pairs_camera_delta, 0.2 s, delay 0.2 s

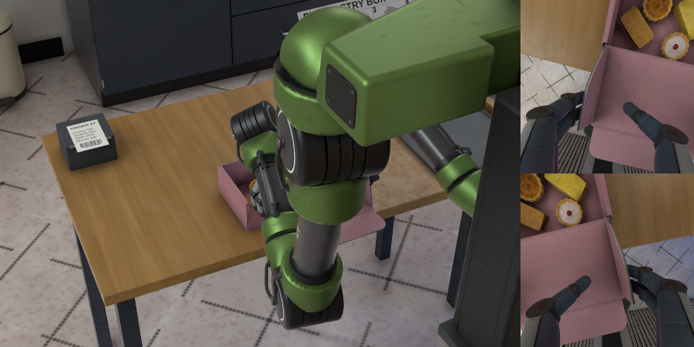R 193 16 1724, 5 73 68, 95 -24 19, 46, tips 0 -31 146, 12 31 147, -12 33 147. L 36 63 1666, -7 77 64, 84 -30 46, 48, tips 0 31 146, 12 -33 147, -12 -34 148. Base. Camera 2009, -1 -79 -62

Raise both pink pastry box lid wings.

R: position x=-23 y=+4 z=-13 rotation rx=-9.7 ry=-15.9 rz=+25.8 grip=-3 thumb thumb_x=+0 thumb_y=+0 thumb_z=+0 index index_x=+0 index_y=-1 index_z=+0 middle middle_x=+0 middle_y=-5 middle_z=-1 | L: position x=+24 y=-10 z=+5 rotation rx=+17.2 ry=+13.5 rz=-22.9 grip=-3 thumb thumb_x=+0 thumb_y=+1 thumb_z=+0 index index_x=+0 index_y=+2 index_z=-1 middle middle_x=+0 middle_y=+5 middle_z=-1 | base forward=+0 left=+0 turn_left=+0.0
